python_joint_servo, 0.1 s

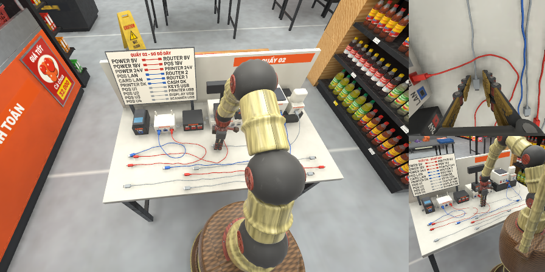R joints 15 25 37 91 7 26 -87, 557 -126 822, 2 5 -100, -92 40 0, 31. Torso joints 253. Base. Camera 46 163 1734, 54 -21 -82, -36 -93 0
arm.servo_j([0.262, 0.441, 0.644, 1.595, 0.115, 0.452, -1.525])
arm.gripper.move(0.031)
torso.move(0.253)
base.move(0.000, 0.000, 0.000)

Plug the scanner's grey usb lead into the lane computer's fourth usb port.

arm.servo_j([0.261, 0.438, 0.646, 1.597, 0.115, 0.443, -1.524])
arm.gripper.move(0.000)
